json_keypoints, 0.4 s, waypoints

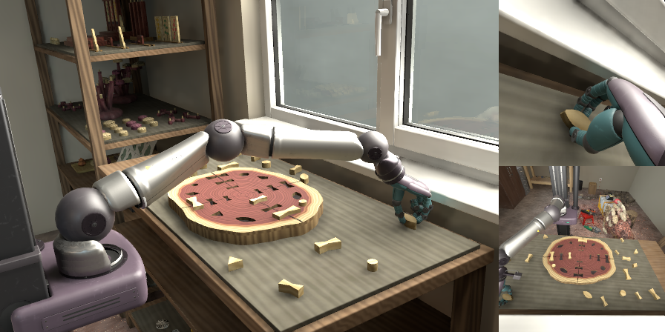R 814 -169 32, 0 0 -100, 94 -33 0, 21, tips 15 28 123, 24 64 125, 6 64 124, -10 40 63, -21 40 57. Base. Camera -94 -978 582, 46 83 -31, 86 -50 -6
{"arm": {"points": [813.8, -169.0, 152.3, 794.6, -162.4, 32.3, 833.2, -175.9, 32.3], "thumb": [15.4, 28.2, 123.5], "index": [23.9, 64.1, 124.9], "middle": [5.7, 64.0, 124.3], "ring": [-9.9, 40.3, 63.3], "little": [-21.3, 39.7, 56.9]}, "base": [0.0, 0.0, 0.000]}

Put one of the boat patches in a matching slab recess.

{"arm": {"points": [814.1, -168.7, 170.6, 801.8, -164.5, 50.6, 826.6, -173.1, 50.7], "thumb": [17.1, 47.0, 117.1], "index": [21.9, 54.1, 121.9], "middle": [6.2, 54.0, 121.4], "ring": [-9.9, 40.2, 59.3], "little": [-20.3, 40.7, 54.9]}, "base": [0.1, -0.1, 0.000]}
